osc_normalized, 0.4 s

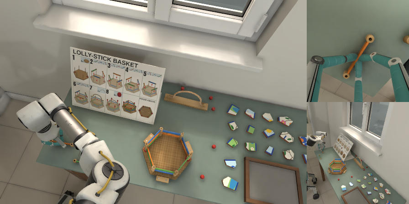R 428 122 14, 0 0 -100, -98 -22 0, 0, tips 0 -7 199, 3 4 199, -4 4 199. Base. Camera 287 -320 972, 46 12 -88, 36 -93 6

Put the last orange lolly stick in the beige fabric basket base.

[0.009, -0.093, 0.280, 0.000, 0.000, 0.000, 0.38, 0.000, 0.018, -0.014, -0.027, -0.020, -0.030, 0.039, -0.014, -0.030, 0.000, 0.000, 0.000]
